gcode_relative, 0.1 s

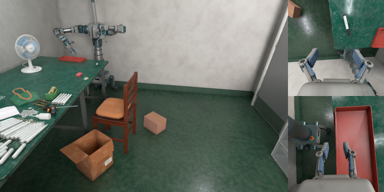R 414 -160 77, -5 59 -80, 100 6 -1, 44. L 515 311 250, 0 0 -100, 0 -100 0, 96. Base. Camera 2661 1302 777, -87 -17 -47, -21 98 4

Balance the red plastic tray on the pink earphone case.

T1 G91 G1 X-0.6 Y-0.4 Z-10.0
